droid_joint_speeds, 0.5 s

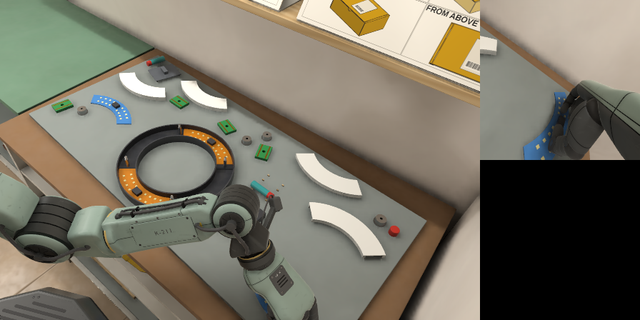R joints 80 37 75 -24 -84 38, 142 -710 777, 0 0 -100, -51 -86 0, 16, tips 22 32 128, 23 81 131, 8 53 89, -14 48 79. Torso joints 500. Base. Camera -176 -660 1510, 68 12 -72, 22 -97 5

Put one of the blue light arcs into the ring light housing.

[0.00, 0.00, -0.02, 0.00, 0.02, 0.01, 0.92, 0.000, 0.008, 0.001, 0.002, -0.012, -0.001, 0.000, 0.000, 0.000, 0.000, 0.000, 0.000, 0.000, 0.000, 0.000, 0.000]
